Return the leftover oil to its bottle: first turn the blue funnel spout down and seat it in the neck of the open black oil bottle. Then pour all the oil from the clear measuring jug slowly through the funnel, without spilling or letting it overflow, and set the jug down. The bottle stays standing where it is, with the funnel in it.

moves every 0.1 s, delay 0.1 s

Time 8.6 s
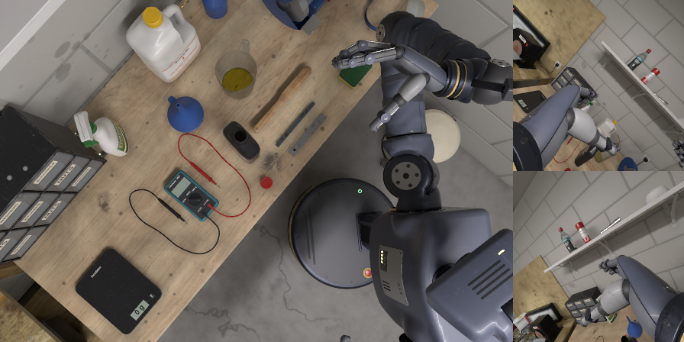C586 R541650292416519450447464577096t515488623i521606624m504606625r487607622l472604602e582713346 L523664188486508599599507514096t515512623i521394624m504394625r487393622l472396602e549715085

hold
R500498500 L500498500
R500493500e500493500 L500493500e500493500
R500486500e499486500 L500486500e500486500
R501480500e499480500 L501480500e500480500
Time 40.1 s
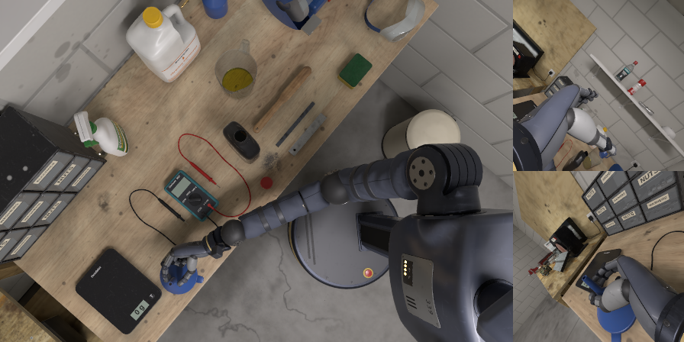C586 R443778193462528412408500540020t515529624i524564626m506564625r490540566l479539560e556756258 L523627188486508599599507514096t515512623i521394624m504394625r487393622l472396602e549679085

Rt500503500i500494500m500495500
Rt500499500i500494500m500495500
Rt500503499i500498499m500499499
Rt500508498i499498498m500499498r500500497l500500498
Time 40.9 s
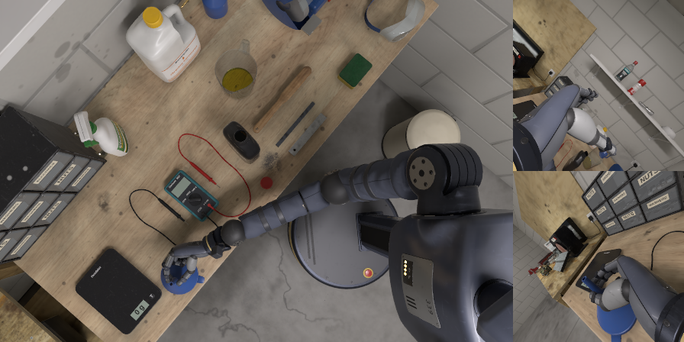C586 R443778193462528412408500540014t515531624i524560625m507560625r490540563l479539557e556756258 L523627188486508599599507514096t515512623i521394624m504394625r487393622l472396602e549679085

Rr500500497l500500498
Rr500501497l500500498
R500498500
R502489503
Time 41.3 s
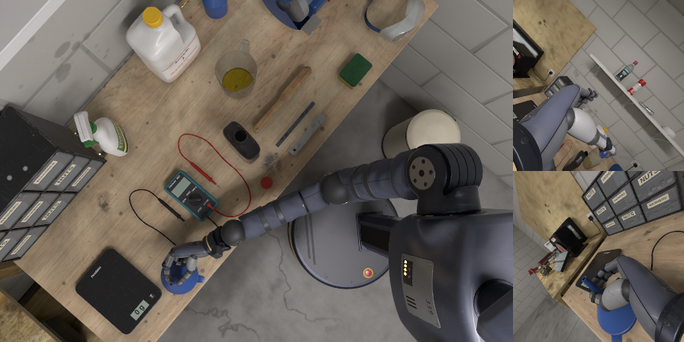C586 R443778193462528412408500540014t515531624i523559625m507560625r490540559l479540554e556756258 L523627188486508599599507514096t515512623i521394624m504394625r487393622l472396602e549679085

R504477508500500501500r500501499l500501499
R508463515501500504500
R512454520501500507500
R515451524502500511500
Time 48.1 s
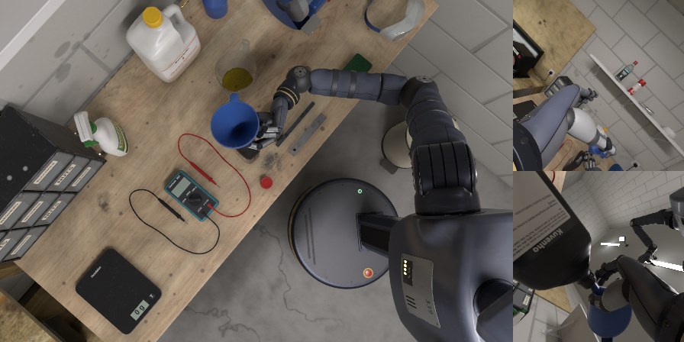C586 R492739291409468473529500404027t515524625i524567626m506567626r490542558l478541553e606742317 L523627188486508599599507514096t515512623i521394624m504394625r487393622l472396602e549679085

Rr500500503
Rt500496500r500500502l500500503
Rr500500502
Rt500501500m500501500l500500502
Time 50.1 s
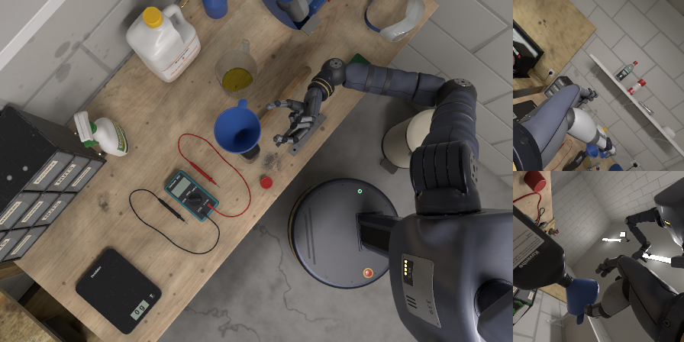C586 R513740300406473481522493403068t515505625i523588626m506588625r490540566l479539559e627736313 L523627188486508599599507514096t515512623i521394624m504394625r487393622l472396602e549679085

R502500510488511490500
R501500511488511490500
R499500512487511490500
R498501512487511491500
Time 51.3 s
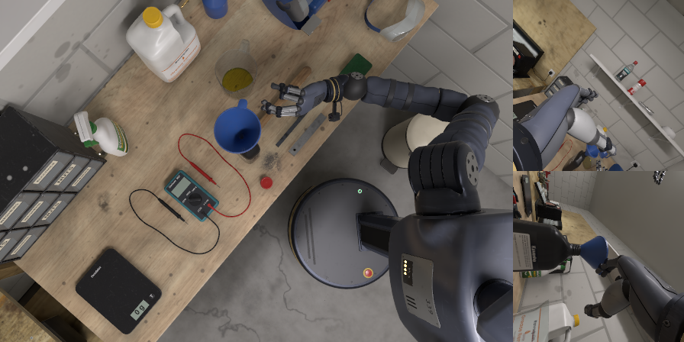C586 R510741317406516530467441426068t515505625i523588626m506588625r490540566l479539559e639734303 L523627188486508599599507514096t515512623i521394624m504394625r487393622l472396602e549679085

R495500514484510495500
R495499514484510495500
R494499514484509496500
R494500514484509497500
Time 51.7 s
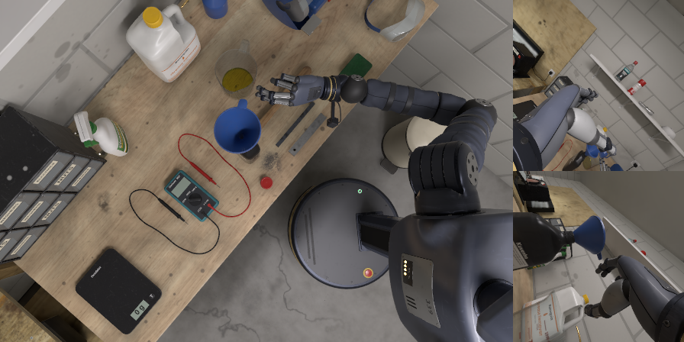C586 R509742322412528537454430445068t515505625i523588626m506588625r490540566l479539559e638736301 L523627188486508599599507514096t515512623i521394624m504394625r487393622l472396602e549679085

R493500514484510497500
R493500514484510497500
R494500514484510497500
R494500514484510497500
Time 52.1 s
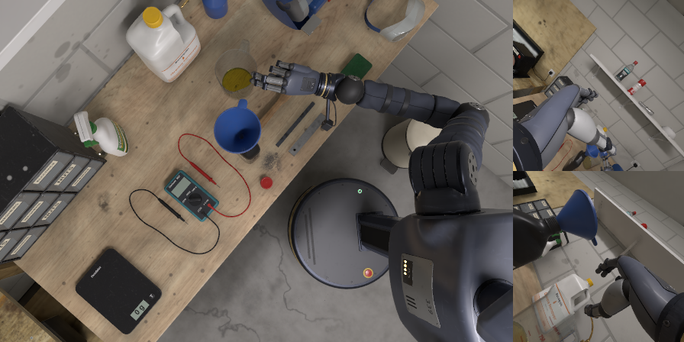C586 R506742329419542541445422470068t515505625i523588626m506588625r490540566l479539559e635740299 L523627188486508599599507514096t515512623i521394624m504394625r487393622l472396602e549679085

R493500514484510498500
R493500514484509499500
R494501514484510499500
R494501514484510499500
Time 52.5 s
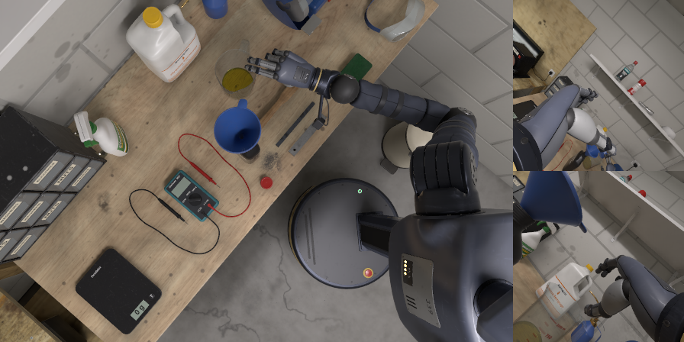C586 R503743336427556539440420501068t515505625i523588626m506588625r490540566l479539559e630745297 L523627188486508599599507514096t515512623i521394624m504394625r487393622l472396602e549679085

R493500513484510499500
R493501513484510499500
R493501513484511499500
R494501513484511500500
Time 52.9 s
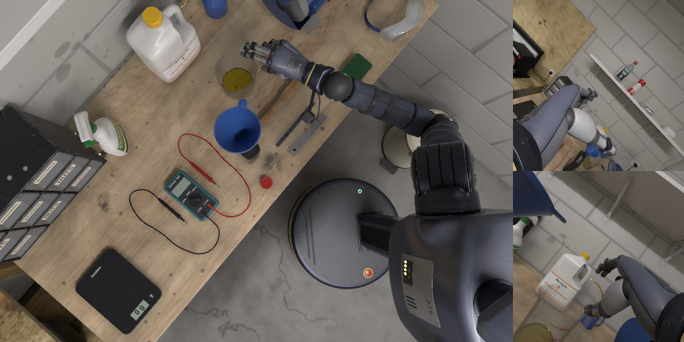C586 R501744341433566535441425529068t515505625i523588626m506588625r490540566l479539559e621751294 L523627188486508599599507514096t515512623i521394624m504394625r487393622l472396602e549679085

R494501513485511500500
R494502512485511500500
R494501512485511500500
R494501512485511500500
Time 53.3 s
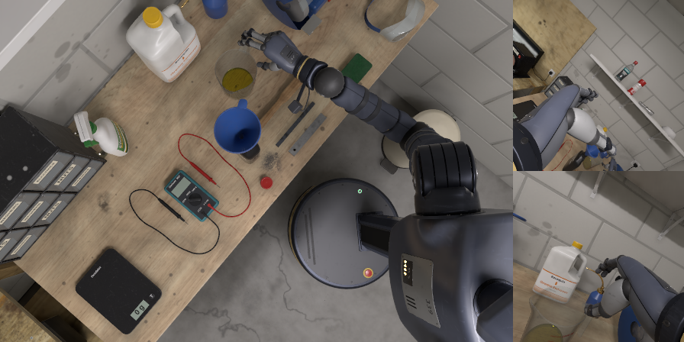C586 R498745346438573529448434555068t515505625i523588626m506588625r490540566l479539559e609757290 L523627188486508599599507514096t515512623i521394624m504394625r487393622l472396602e549679085

R494502512485511500500
R494503511485512500500
R494503510485512501500
R495503510485512501500
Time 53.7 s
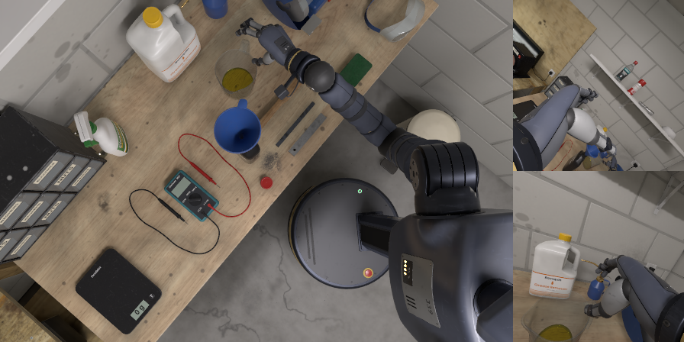C586 R496746351442579522460449576068t515505625i523588626m506588625r490540566l479539559e595760287 L523627188486508599599507514096t515512623i521394624m504394625r487393622l472396602e549679085

R495503510486512500500
R496503509486513500500
R496503508486513500500
R496504508486513500500
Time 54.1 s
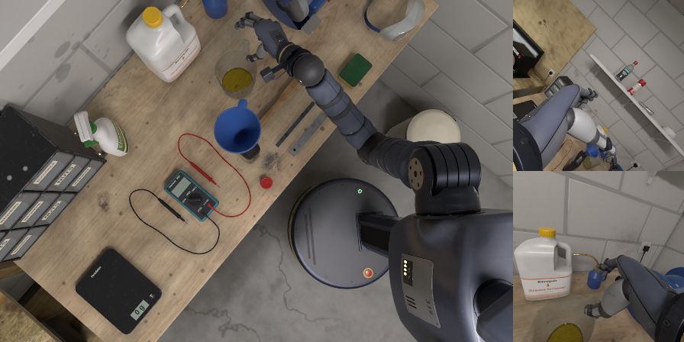C586 R494748355444582515476467591068t515505625i523588626m506588625r490540566l479539559e580761284 L523627188486508599599507514096t515512623i521394624m504394625r487393622l472396602e549679085

R496504507487513500500
R496505506487514500500
R497505506487514500500
R498504505487514500500
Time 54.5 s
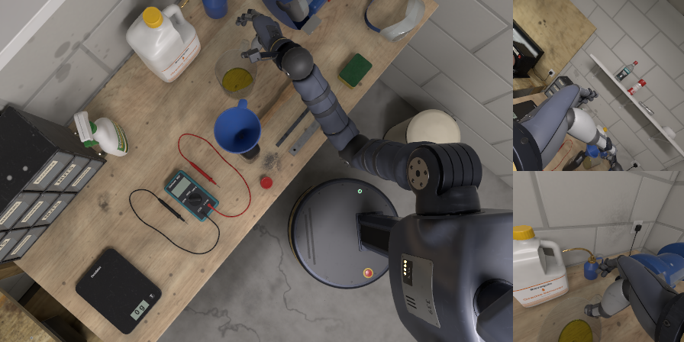C586 R493749358446584509492484598068t515505625i523588626m506588625r490540566l479539559e567759282 L523627188486508599599507514096t515512623i521394624m504394625r487393622l472396602e549679085

R498505504488514499500
R498506504488515499500
R499506503489514499500
R499504501491511499500
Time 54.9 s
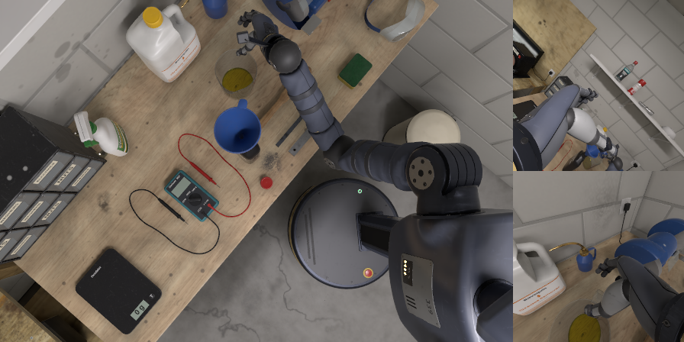C586 R492752360447585504516505599068t515505625i523588626m506588625r490540566l479539559e556755281 L523627188486508599599507514096t515512623i521394624m504394625r487393622l472396602e549679085

R500502500494508499500
R500501501
hold
hold
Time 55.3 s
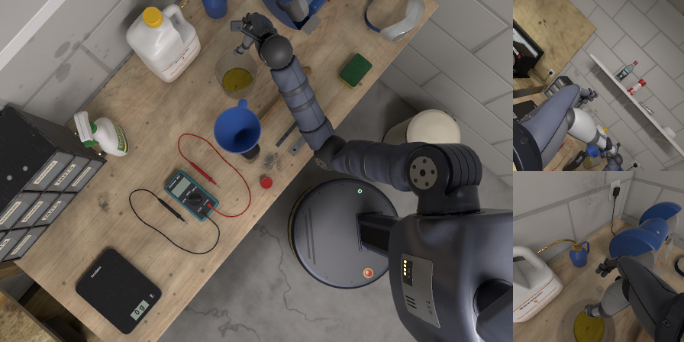C586 R491754360449586502528514595068t515505625i523588626m506588625r490540566l479539559e551752281 L523627188486508599599507514096t515512623i521394624m504394625r487393622l472396602e549679085

R500499500500500500500
R501500499
R504505499e512504504
R507512498500501500500e521508506
R507520499e520509502
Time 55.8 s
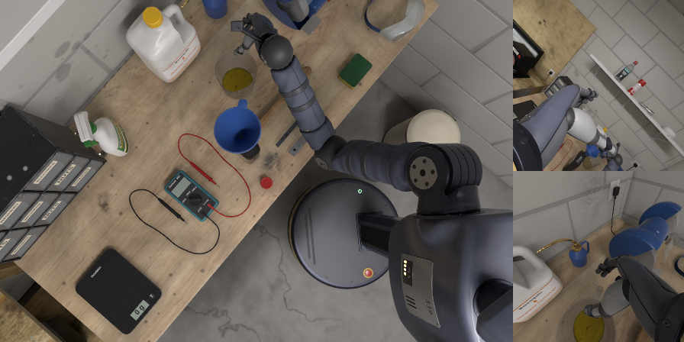C586 R492754360449586503528514595068t515505625i523588626m506588625r490540566l479539559e553753281 L523627188486508599599507514096t515512623i521394624m504394625r487393622l472396602e549679085

R504527499t500502500i500498500m500498500e519509499
R501527499i500499500e517507500
R500522500t501511500i500495500m500493499r500500497l500500498e515505503
R500515500t500503500i500497500m500496500r500499500l501500500e510503502
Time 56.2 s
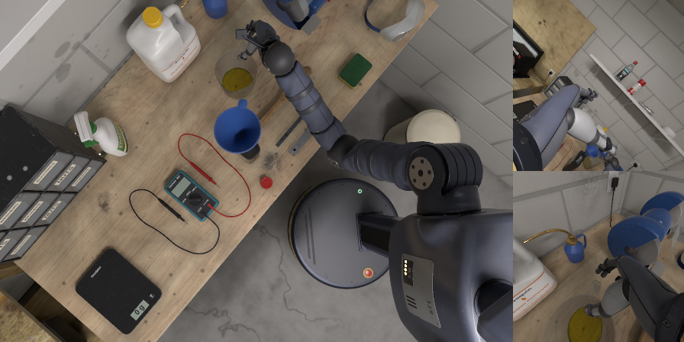C586 R494764359449586503529514595066t515507625i523587626m506587625r490540566l479539559e561757282 L523627188486508599599507514096t515512623i521394624m504394625r487393622l472396602e549679085

R500510500t500501499i500497499m500498500r500500501l500500501e506501500
Rt500507499i500495500m500496500r500500501l501500500e502500499
R500502500t500499500i501500500m501500500l500500501
Rt500498500i500501500m500501500
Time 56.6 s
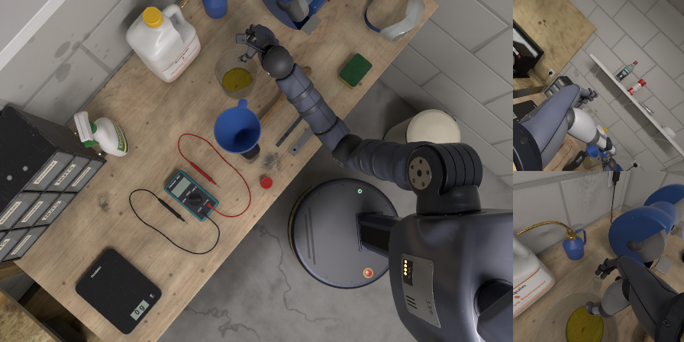C586 R494769359449586503529514595055t515512624i523582625m506582625r490540566l479539559e564757282 L523627188486508599599507514096t515512623i521394624m504394625r487393622l472396602e549679085

Rt500506500i500492500m500493500
Rt500512500i500488500m500488500
Ri500488500m500488500
Rt500500499i500497500m500499500
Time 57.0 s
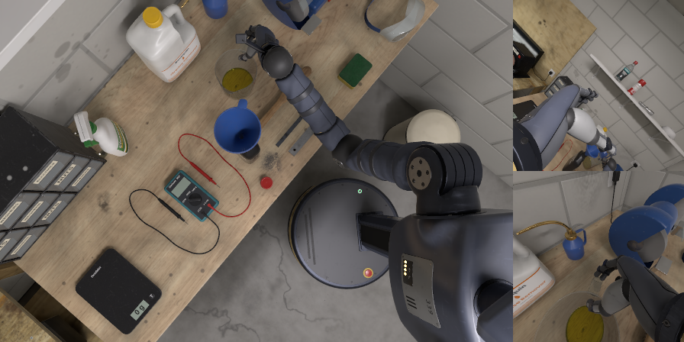C586 R494769360449586503529514595043t515518625i524576626m507577625r490540566l479539560e564757282 L523627188486508599599507514096t515512623i521394624m504394625r487393622l472396602e549679085

Rt501513498i499496499m499496498r500500499l500500498
Rt502526493i499490497m499490496r500500497
Rt503534490i498485496m499485495l501500497
Rr500500497
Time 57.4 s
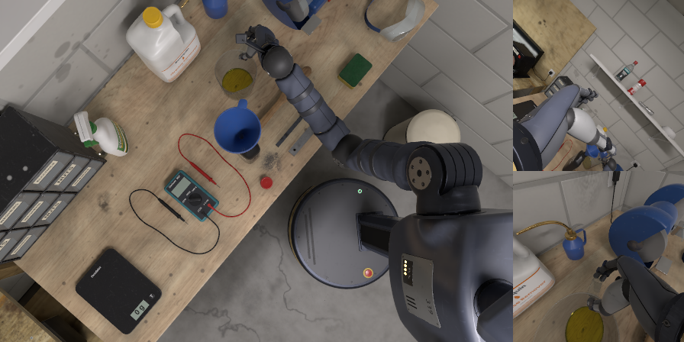C586 R494769359449586503529514595041t515519624i524574625m506575625r490540565l478539558e564757282 L523627188486508599599507514096t515512623i521394624m504394625r487393622l472396602e549679085

Rt503533490i498483496m500483495r500500497l501501497
hold
Rr500500497l500500498
Rl500500498
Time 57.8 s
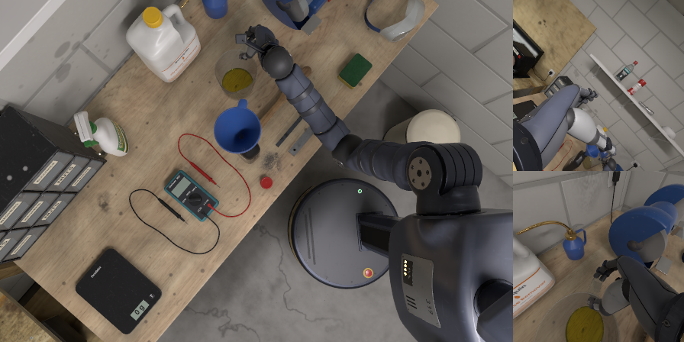C586 R494769359449586503529514595040t515520624i523574625m506575625r490540561l479540556e564758282 L523627188486508599599507514096t515512623i521394624m504394625r487393622l472396602e549679085

Rr500501497l500501498
R501494500
R501483500r500501498l500501498
R499468500
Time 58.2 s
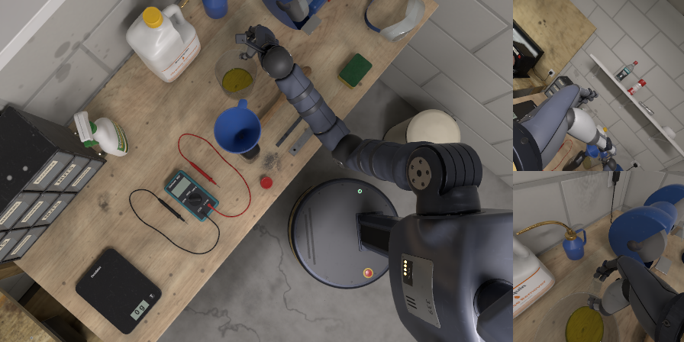C586 R494769359449586503529514595040t515520624i524574625m506575625r490541558l478541553e564757282 L523627188486508599599507514096t515512623i521394624m504394625r487393622l472396602e549679085

R498454499499498500500
R496446498500495500500t507533489r500501499l500501499
R495445497500494500500e481484523
R493446496501493500500
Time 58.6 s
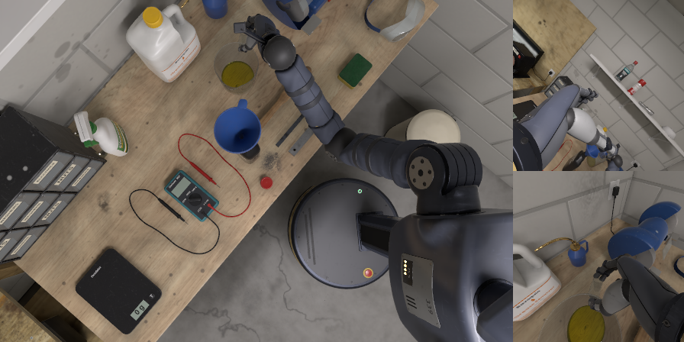C586 R493751359449586502526513596040t513520624i524573625m506575625r490541557l478542551e558754287 L523627188486508599599507514096t515512623i521394624m504394625r487393622l472396602e549679085

R492446495504492499500r499502499
R491447493507491499500
R490448490509490499500
R490449486511489499500
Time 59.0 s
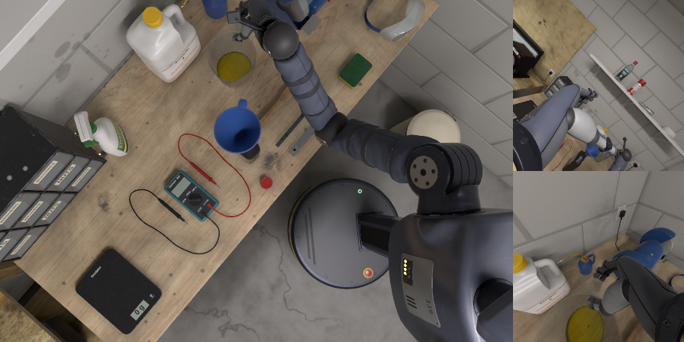C586 R489729357450587502515507599040t514520624i524573625m506575625r490543555l478542551e550746296 L523627189486508599599507514096t515512623i521394624m504394625r487393622l472396602e549679085

R490451484513489499500e491485516
R491456482514490500500e495488514
R492461481515490501500
R493467479515490501500
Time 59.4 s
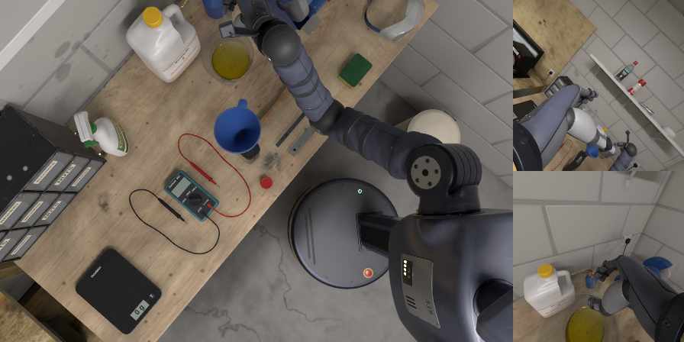C586 R485711352451587509502490599040t514520624i524573625m506575625r490543555l478542551e546739303 L523627188486508599599507514096t515512623i521394624m504394625r487393622l472396602e549679085

R495471477515491502500
R496475475516492503500
R498480475516493503500
R500485474516494503500
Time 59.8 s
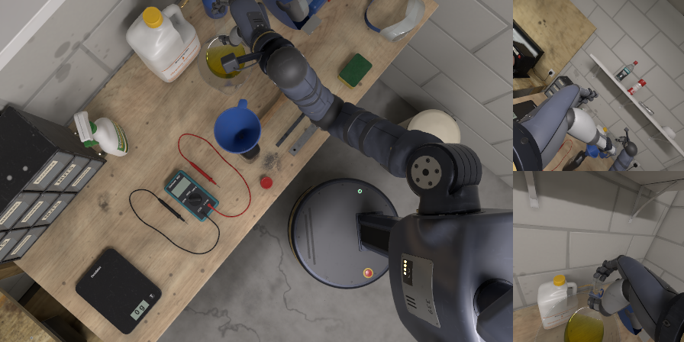C586 R482697343447582522489467594040t515520624i524573625m506575625r490543555l478542551e546738305 L523627188486508599599507514096t515512623i521394624m504394625r487393622l472396602e549679085

R501489473517494503500
R503493472517495504500e519511503
R505497471517498504500e521512503
R506501473515499504500
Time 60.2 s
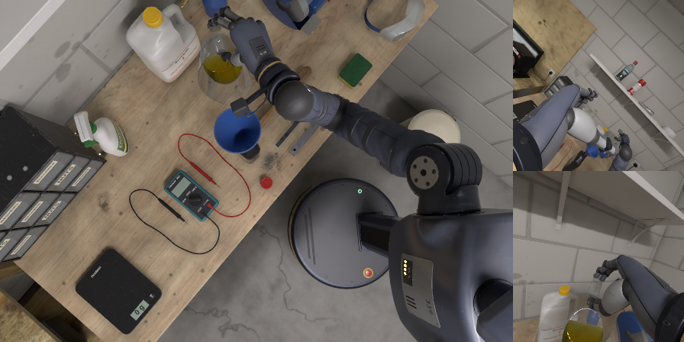C586 R482691331441571539482442579040t515519624i524573625m506575625r490543555l478542551e552742305 L523627188486508599599507514096t515512623i521394624m504394625r487393622l472396602e549679085

R505503478512499503500
R503502486508500502500
R501501494503500501500
hold
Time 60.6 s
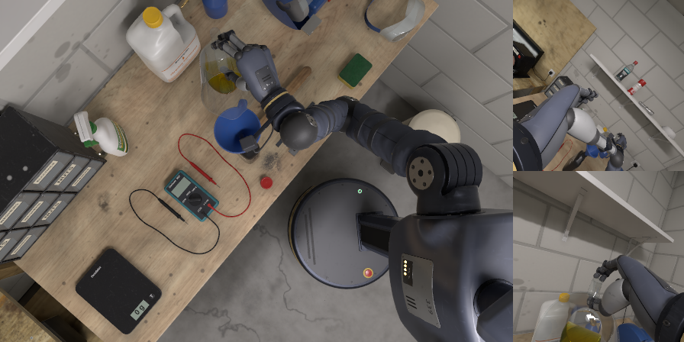C586 R483691322438559551485427567039t516519624i524573625m506574625r490543555l478542551e559746305 L523627188486508599599507514096t515512623i521394624m504394625r487393622l472396602e549679085

hold
R501499500
hold
hold
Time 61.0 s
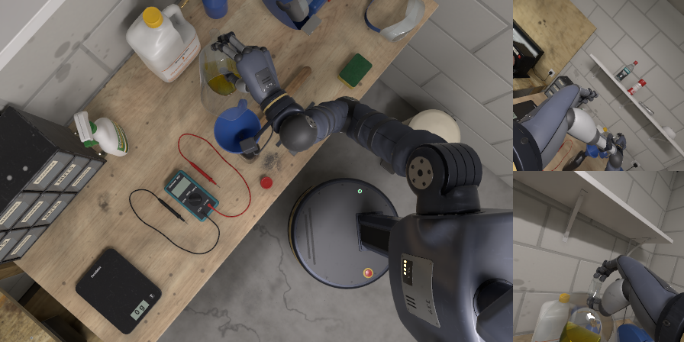C586 R483691322437559550485427567039t516519624i524573625m506574625r490543555l478542551e559746305 L523627188486508599599507514096t515512623i521394624m504394625r487393622l472396602e549679085

R501498499
hold
hold
R501499500
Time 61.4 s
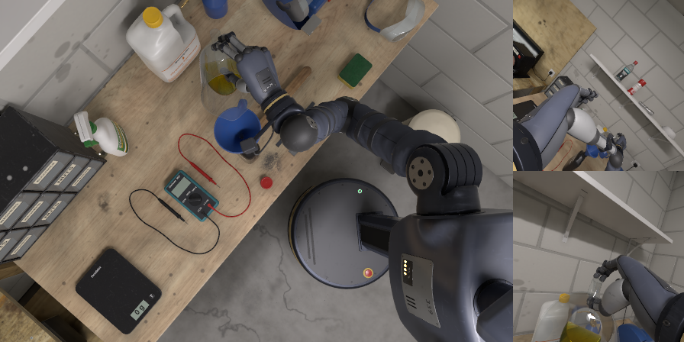C586 R483691322437559550485427567039t516519624i524573625m506574625r490543555l478542551e559746305 L523627188486508599599507514096t515512623i521394624m504394625r487393622l472396602e549679085

hold
R501499499501500500500t502533489
R502497495504500501500
R503495490508500502500
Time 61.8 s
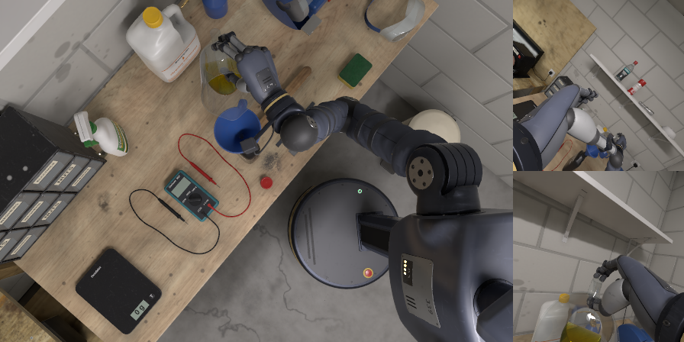C586 R483691322437559551485427567039t516519624i524573625m506574625r490543555l478542551e559746305 L523627188486508599599507514096t515512623i521394624m504394625r487393622l472396602e549679085

R504495488509500502500
R503495487509500502500
R503496488508500502500
R503497490507500502500
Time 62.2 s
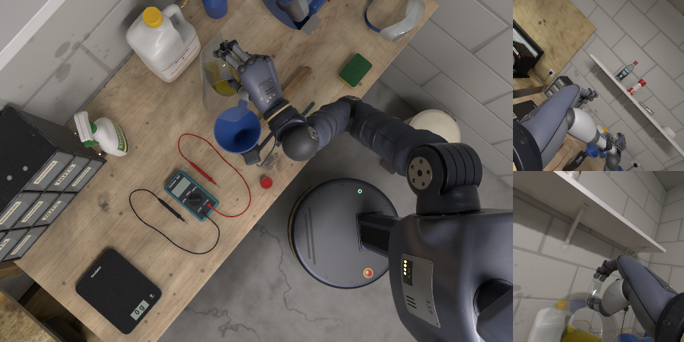C586 R484689318436551557487419557039t516519624i524573625m506574625r490543555l478542551e561746306 L523627188486508599599507514096t515512623i521394624m504394625r487393622l472396602e549679085

R502498492506500502500
R502498492505500502500e505499504
R502498494504500501500e503498504
R502498496503500501500
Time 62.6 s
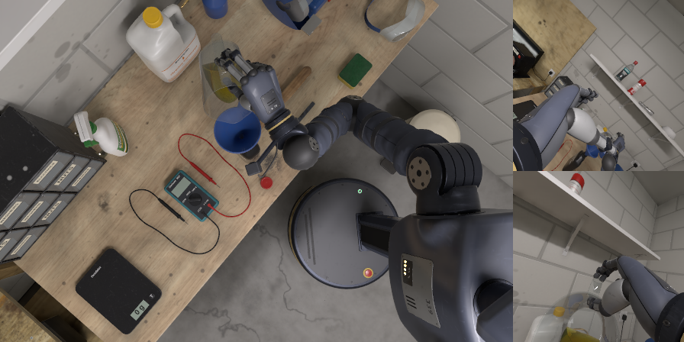C586 R485688314435544562489414550039t516519624i524573625m506574625r490543555l478542551e564747306 L523627188486508599599507514096t515512623i521394624m504394625r487393622l472396602e549679085

R501499497503500500500
R501499496503500500500
R501498496502500501500
R501498497502500501500
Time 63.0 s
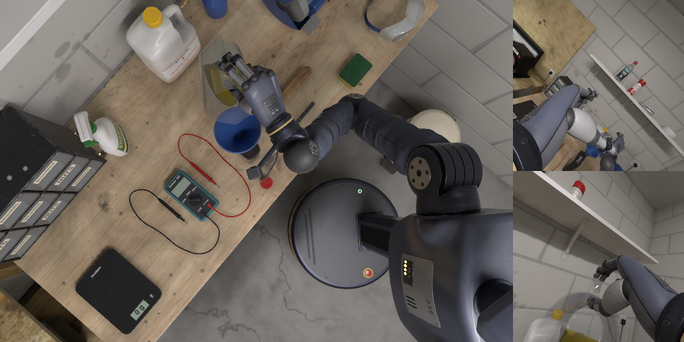C586 R486688313435541564489412546039t516519624i524573625m506574625r490543555l478542551e565747307 L523627188486508599599507514096t515512623i521394624m504394625r487393622l472396602e549679085

R502498497503500501500
R502499497
R501499497502500500500
R501499498502500500500
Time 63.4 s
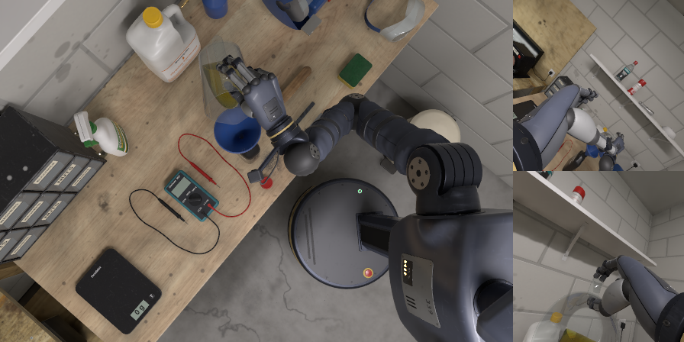C586 R486687311434538565490410543039t516519624i524573625m506574625r490543555l478542551e565747307 L523627188486508599599507514096t515512623i521394624m504394625r487393622l472396602e549679085

R501499498
R501499498501500501500
R501499498502500501500
hold
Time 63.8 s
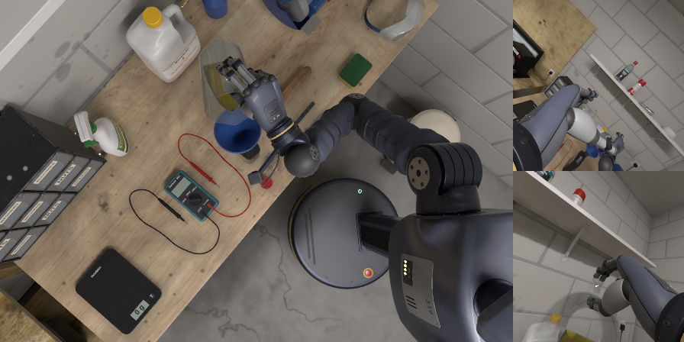C586 R486687311434537565491410542039t516519624i524573625m506574625r490543555l478542551e565747307 L523627188486508599599507514096t515512623i521394624m504394625r487393622l472396602e549679085

R501499498t502533490
R501499498502500500500
R501499498
R501499498502500501500
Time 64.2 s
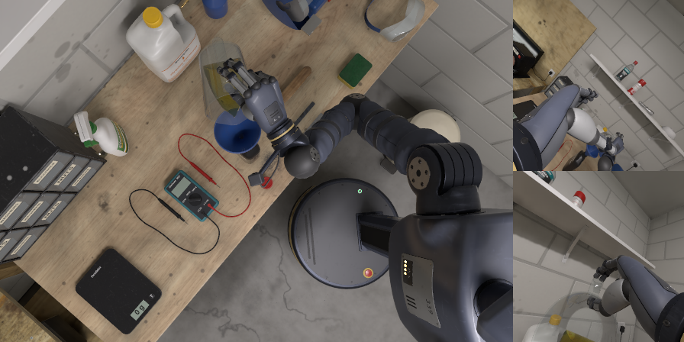C586 R486687310434535566491409540039t516519624i524573625m506574625r490543555l478542551e566747307 L523627188486508599599507514096t515512623i521394624m504394625r487393622l472396602e549679085

R501498498
hold
R501499498501500500500
R501499497502500500500
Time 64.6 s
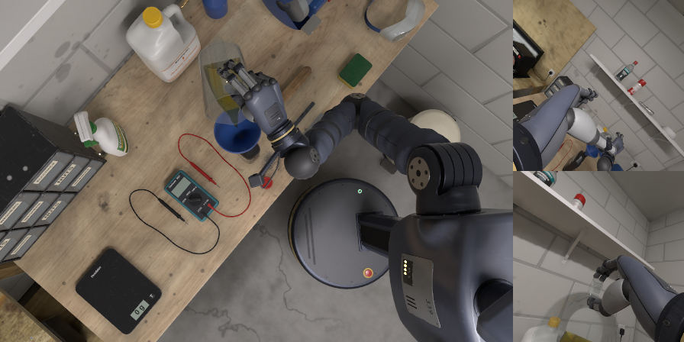C586 R486687310434534567492408538039t515519624i524573625m506574625r490543555l478542551e566747307 L523627188486508599599507514096t515512623i521394624m504394625r487393622l472396602e549679085

hold
R501499498502500501500
R501499498
R501499498
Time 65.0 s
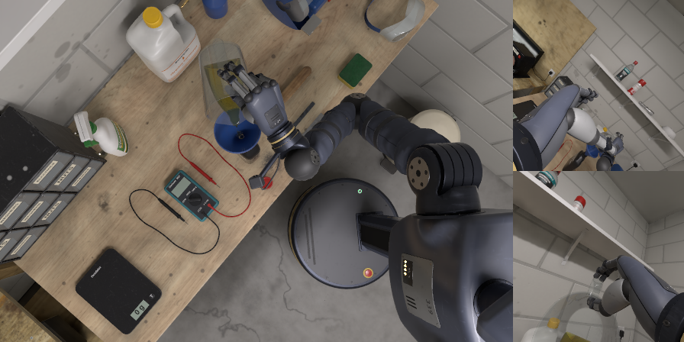C586 R487686309434532567492407536039t515519624i524573625m506574625r490543555l478542551e567747308 L523627188486508599599507514096t515512623i521394624m504394625r487393622l472396602e549679085

R501499498502500500500
R501499498
R501499498502500501500
hold
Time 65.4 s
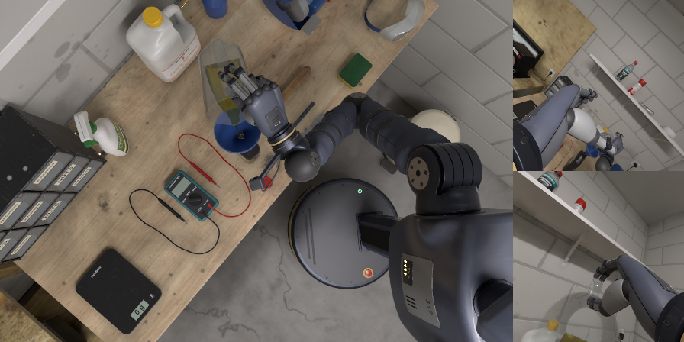C586 R487686308434531568492407535039t516519624i524573625m506574625r490543555l478542551e567747308 L523627188486508599599507514096t515512623i521394624m504394625r487393622l472396602e549679085

R501499498
R501499498502500500500t501533490m500484494
R501499498
R501499498
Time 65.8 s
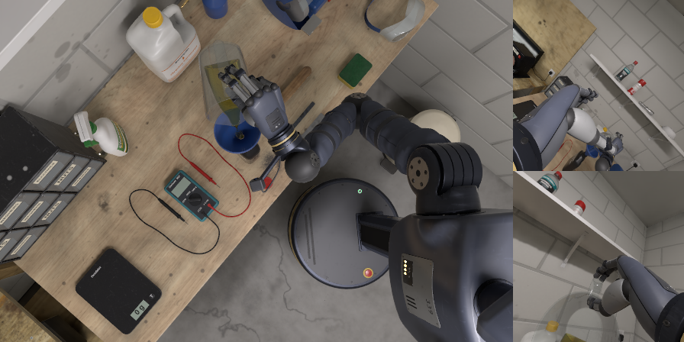C586 R487686307433529568493406533039t515519624i524573625m506574625r490543555l478542551e567747308 L523627188486508599599507514096t515512623i521394624m504394625r487393622l472396602e549679085

R501499498501500501500
R501499498502500501500
R500500498
R501499498502500500500e500498504
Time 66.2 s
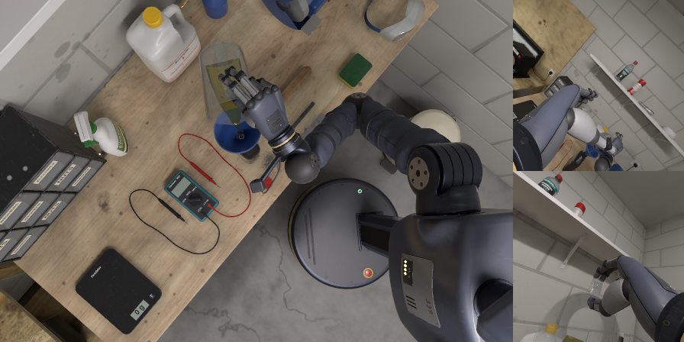C586 R487686307433528569493405531039t515519624i524573625m507574625r490543555l478542551e568747308 L523627188486508599599507514096t515512623i521394624m504394625r487393622l472396602e549679085

R501499498e500498504
R501499498502500501500
R501499498
R501499498
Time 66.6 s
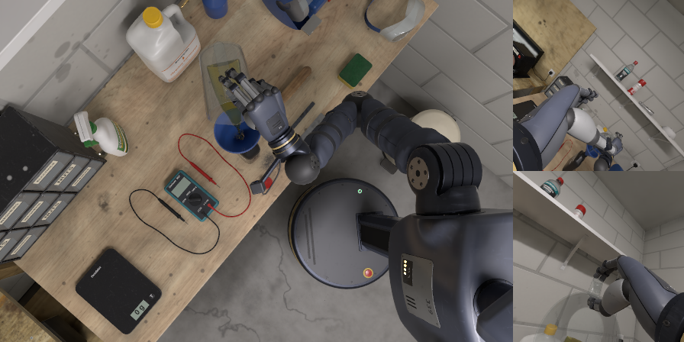C586 R487686306433526569494405530039t515519624i524573625m507574625r490543555l478542551e568747309 L523627188486508599599507514096t515512623i521394624m504394625r487393622l472396602e549679085

R501499498501500500500
R501499498502500500500
R501499498
R501499498502500501500
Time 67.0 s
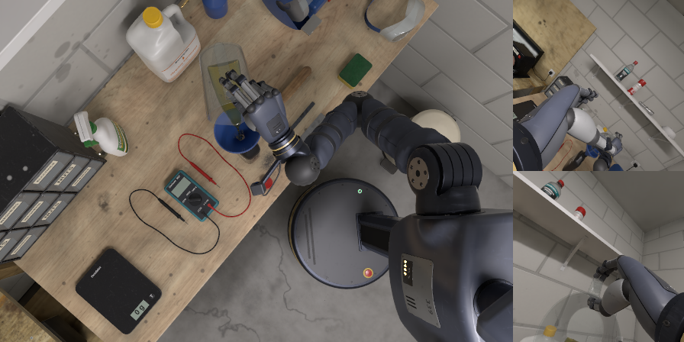C586 R487686305433525570494404528039t515519624i524573625m507574625r490543555l478542551e568747309 L523627188486508599599507514096t515512623i521394624m504394625r487393622l472396602e549679085

hold
R501500498502500500500
hold
R501499498501500501500
